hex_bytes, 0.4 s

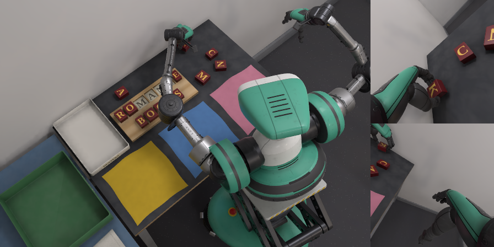R 406 1341 1078, 0 100 0, -47 0 88, 96, tips 15 -12 123, 21 106 124, 4 106 125, -13 107 122, -28 104 102. L -61 1476 1126, -20 97 13, -58 0 -82, 35, tips 15 -22 124, 23 -72 125, 6 -72 125, -10 -41 57, -22 -41 51. Base. Camera 1520, -3 90 44, 100 4 0

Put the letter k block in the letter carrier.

80080080080080080000080080080080080080080080080080080080080080080086687476D7507FF52BC9B8008008008008008008008008007FB7F37F6800800800800800800
